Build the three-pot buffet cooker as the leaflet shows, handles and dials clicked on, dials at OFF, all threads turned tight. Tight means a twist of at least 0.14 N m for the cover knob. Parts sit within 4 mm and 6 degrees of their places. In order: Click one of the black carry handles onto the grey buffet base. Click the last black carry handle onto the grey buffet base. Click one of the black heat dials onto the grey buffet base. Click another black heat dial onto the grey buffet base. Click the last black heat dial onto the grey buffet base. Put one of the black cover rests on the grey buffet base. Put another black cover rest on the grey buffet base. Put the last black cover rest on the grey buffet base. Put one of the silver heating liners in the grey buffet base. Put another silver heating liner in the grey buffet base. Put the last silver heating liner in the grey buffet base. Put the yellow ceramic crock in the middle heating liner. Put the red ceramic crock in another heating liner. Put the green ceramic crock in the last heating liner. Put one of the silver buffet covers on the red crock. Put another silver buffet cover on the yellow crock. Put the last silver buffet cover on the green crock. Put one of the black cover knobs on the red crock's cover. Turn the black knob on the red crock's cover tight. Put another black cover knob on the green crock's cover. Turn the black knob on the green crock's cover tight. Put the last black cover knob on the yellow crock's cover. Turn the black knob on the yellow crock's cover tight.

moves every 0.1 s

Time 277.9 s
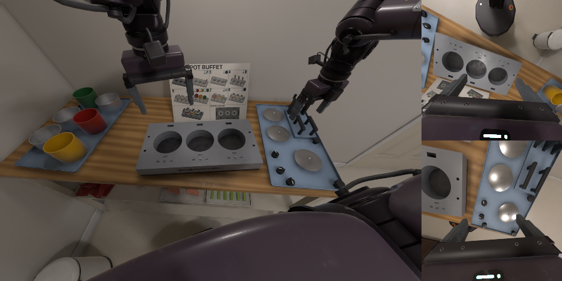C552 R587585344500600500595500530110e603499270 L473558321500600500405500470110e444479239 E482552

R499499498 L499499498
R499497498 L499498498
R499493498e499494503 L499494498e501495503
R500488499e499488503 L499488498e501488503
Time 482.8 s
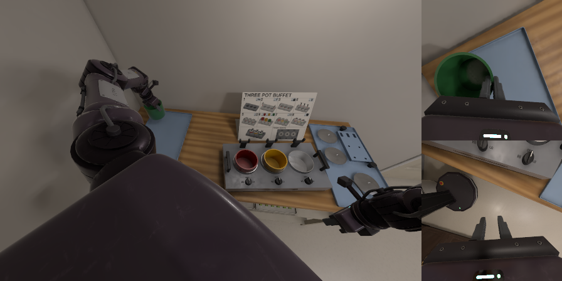C556 R604637259500600500594500534026e618541191 L419659417517597519577499437006e426556334 E547555

L500497498502500501500
L506496496501501501500
L515493493500503501500
L529490490501506502500
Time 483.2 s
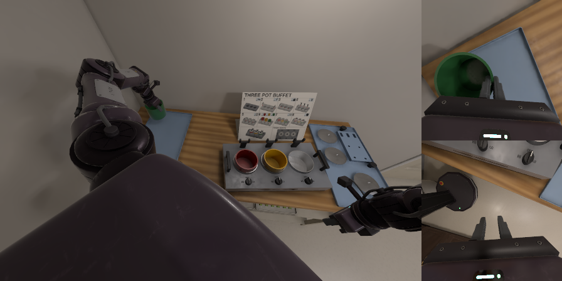C556 R604637259500600500594500534026e618541191 L422658416516597519576500435006e425554333 E547555

L542486485501509502500
L553483481500512501500
L558482478499513502500
L560481478499514502500
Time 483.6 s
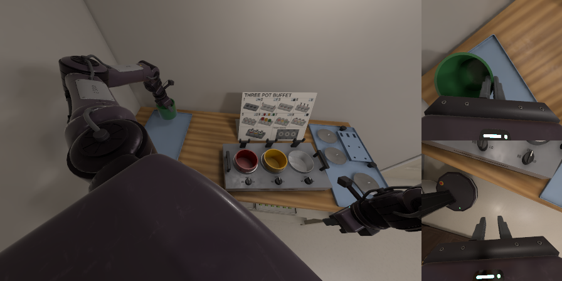C556 R604637259500600500594500534026e618541191 L443652409516597516564502423006e419551330 E547555

L560481478499514501500
L560482477500514501500
L559481476500514501500
L559481475499514501500
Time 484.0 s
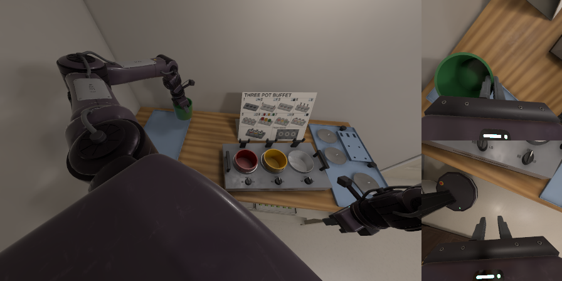C556 R603637259500600500594500534026e618541191 L470644399517598511546502411006e421550331 E547555

L559481474500513501500
L559481473500513501500e521494513
L558482473500514500500e525492514
L558482473500514500500e529493515
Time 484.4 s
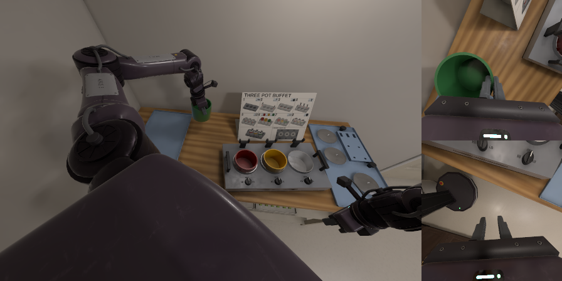C556 R603638259500600500594500534026e617541191 L496638388518598506526501403006e429548337 E547555

L557483471500514500500e532494515
L557483471500514500500e534493515
L557484470500514500500e538493514
L557486468501514500500e541493512
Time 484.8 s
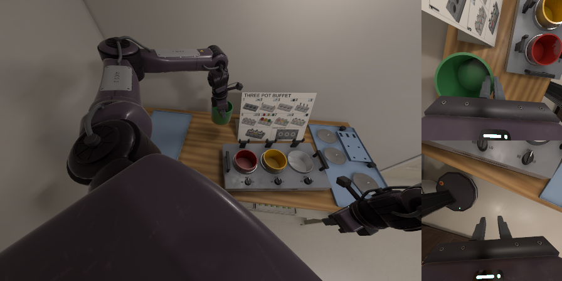C556 R603638259500600500594500534026e617542192 L522632375518598501505500400006e444545343 E547555

L556486468501514499500e543494509
L556487468500514499500e545494507
L556489467500514499500e548494504
L556490466501514499500e551494500
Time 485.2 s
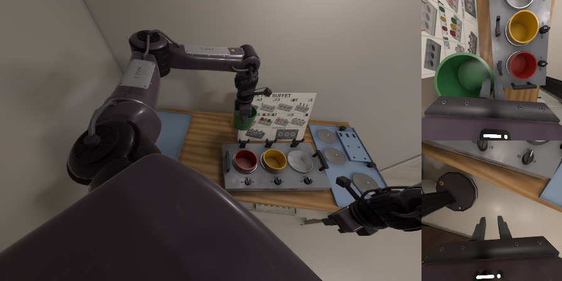C556 R603638259500600500594500534026e617542192 L547627361519598496483499402006e463543346 E547555

L555492465501514499500e553496496
L555494465501514498500e551499493
L555496464500514497500e551500489
L554499464500514498500e554502484
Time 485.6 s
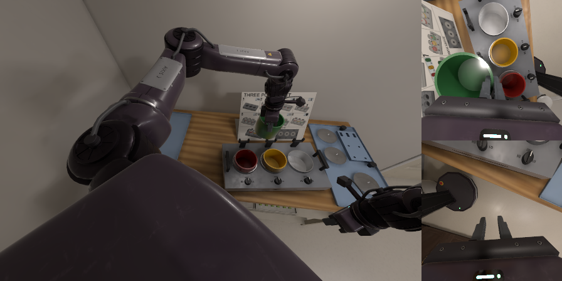C555 R603637259500600500594500534026e617541192 L572625346519598491461499408006e485541343 E547555

L553502463501514498500e554502479
L552505462501513497500e553505474
L551508463501513497500e553509468
Re501501503 L547515465501513497500e550512464
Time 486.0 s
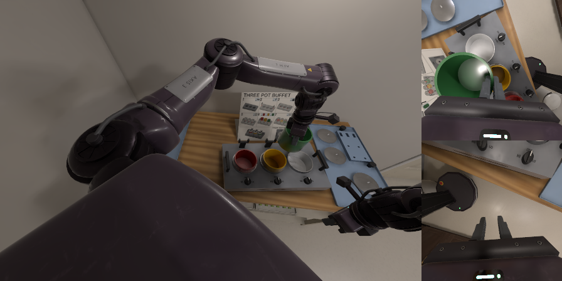C555 R603638259500600500594500534026e616541192 L596629330519597486442499418006e509544331 E547555

L540522470501511497500e545517460
L530527478501508497500e536521463
L518529486501505498500e525523469
Re500499504 L507525494501502498500e515520478
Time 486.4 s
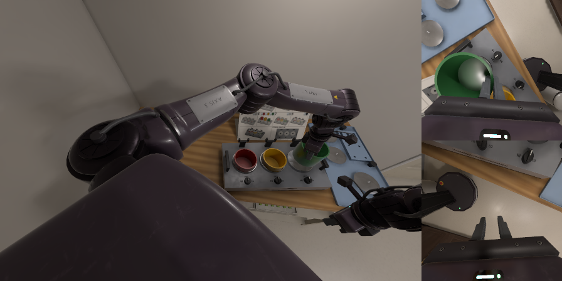C555 R602636259500600500594500535026e616541192 L610639319519597483432501427006e524550317 E547555

L500519500e508517485
L497511502e505509491
L496505500
hold
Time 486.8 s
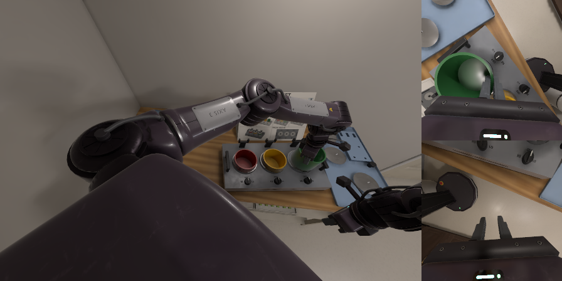C555 R602638259500600500594500535026e616541192 L611648318520596483431501427006e526556313 E547555

hold
L497497500501500499500
hold
hold
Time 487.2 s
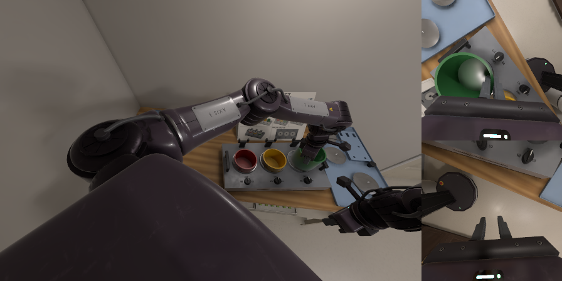C555 R602638259500600500594500534026e616541192 L611647318520597483431502427006e526556313 E547555

hold
hold
hold
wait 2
L495498501
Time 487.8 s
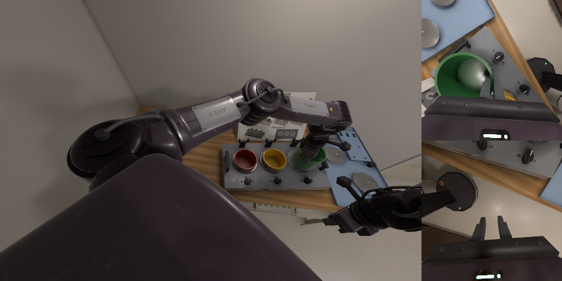C555 R602638259500600500594500534026e616541192 L611647318520597483431502427006e526556313 E547555

L494498501
hold
hold
hold
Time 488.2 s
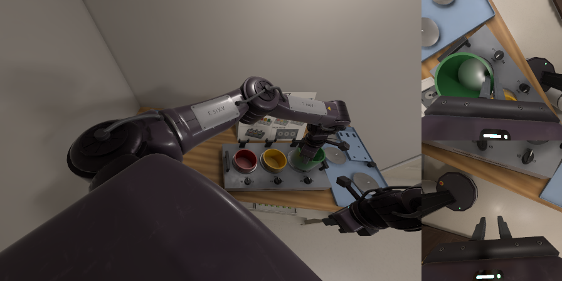C555 R602638259500600500594500534026e616541192 L611648319520596483431502427006e525556314 E547555

L498501500
L498505501
L497506500
L497505500
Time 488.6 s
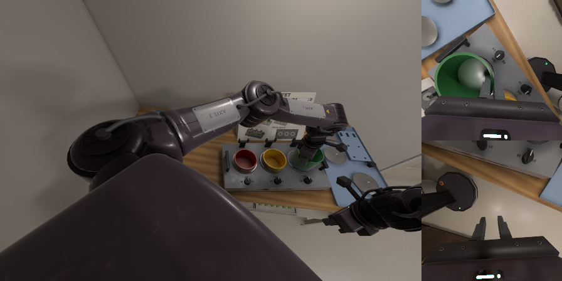C555 R602638259500600500594500534026e616541192 L611651319520596483431502427006e526557313 E547555

L497504501
L497503500
L497501499
hold
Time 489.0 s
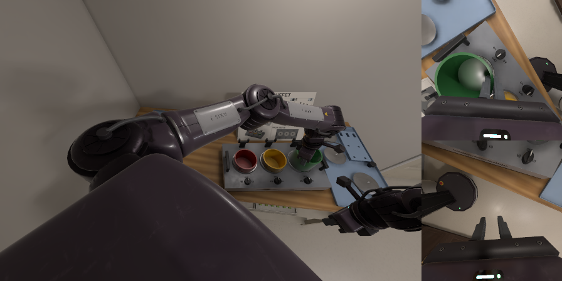C555 R602638259500600500594500534026e616541192 L611653319520597483432502427006e526559312 E547555

hold
L497506499
L497514499
L497518499
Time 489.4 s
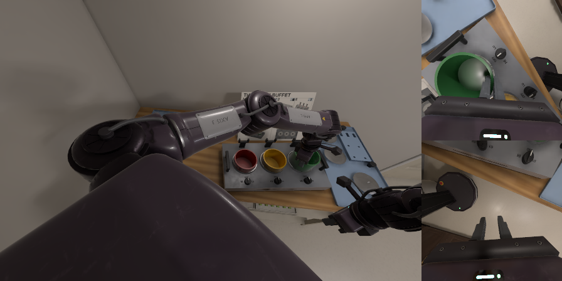C555 R602638259500600500594500534026e616541192 L611657319520596483431502427006e527562310 E547555

L497518500
L497515500
L497510500
L497506500e503510489
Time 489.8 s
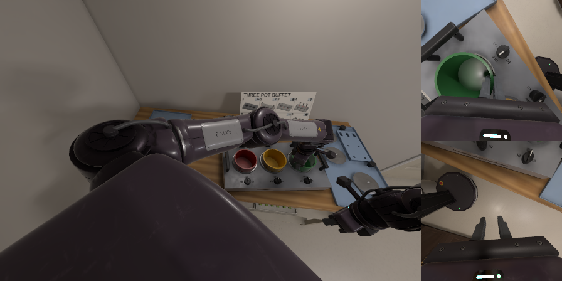C555 R602638259500600500594500534026e616541192 L611665319520596483431502427006e529568303 E547555

L496505499500500499514e502508493
L496502499e501505496
Le500503498
hold
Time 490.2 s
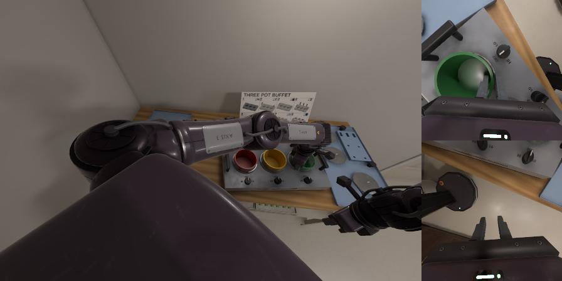C555 R603637259500600500594500534026e617541192 L611666320520596483431502427020e530569302 E547555

hold
hold
hold
hold
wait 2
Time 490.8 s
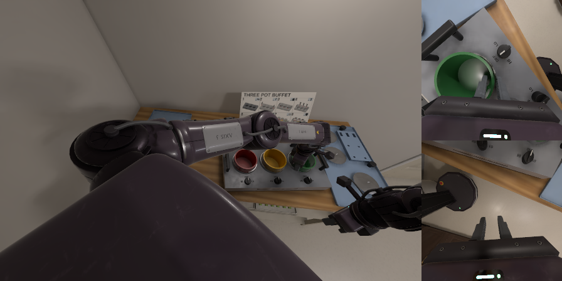C555 R602637259500600500594500534026e616541192 L611666320521596483431502427020e530569302 E547555

L494498499
L494497498
hold
hold
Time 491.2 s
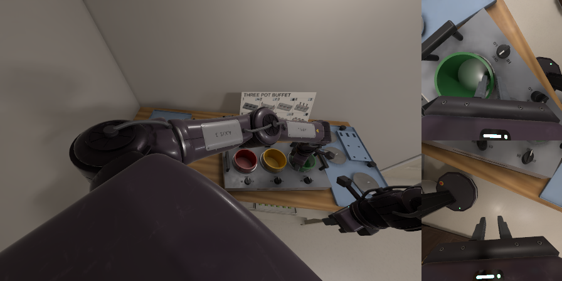C555 R603637259500600500594500534026e616541192 L611666319521596483431502427020e529569303 E547555

hold
L495489499
L495479499
L492472501501500501500
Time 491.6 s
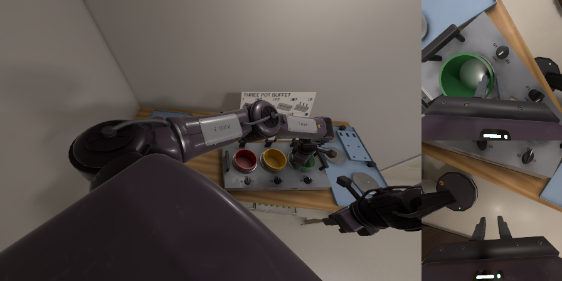C555 R602637259500600500594500534026e616541192 L611661320521596483431502427020e528565308 E547555

L485470500
L472471502501500502500
L458475504502500503500
L447480505503500504500
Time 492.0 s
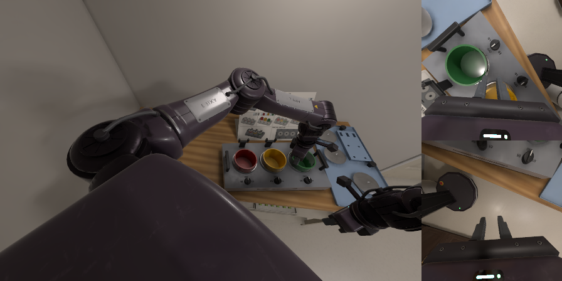C555 R602637259500600500594500534026e616541192 L600649321518597486431502427020e516553325 E547555

L439484506503500505500
L437488506503500506500
L437490506504500506500
L437490507504500506500
